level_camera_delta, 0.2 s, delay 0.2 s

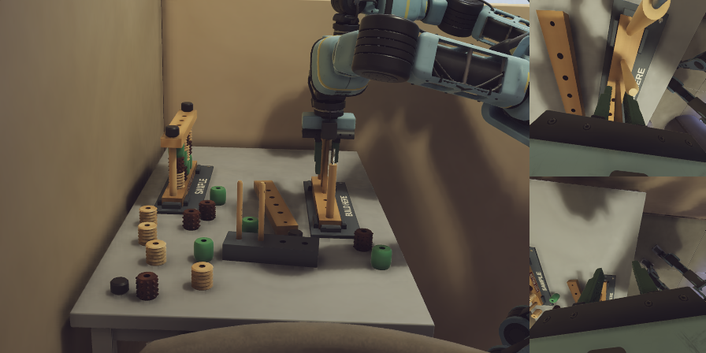R 207 282 1633, -1 100 0, 95 1 30, 50. L 146 418 1345, 0 100 0, 100 0 -2, 22. Base. Camera 504, 1 31 95, 100 -3 0

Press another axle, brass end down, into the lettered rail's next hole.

L500453500 B500500500
